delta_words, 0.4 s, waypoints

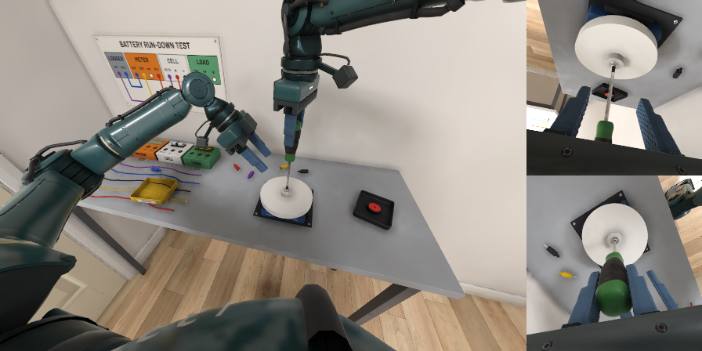R 67 192 359, 1 100 0, -51 0 -86, 29. L 2 261 371, 64 76 -10, 17 -1 99, 56. Base. Camera 1243, 0 65 76, 100 0 0

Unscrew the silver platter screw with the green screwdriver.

R down 4 near 2 tipnear 1 ccw 57 tipleft 1 close 29 L up 1 away 1 tipaway 0 B500500500
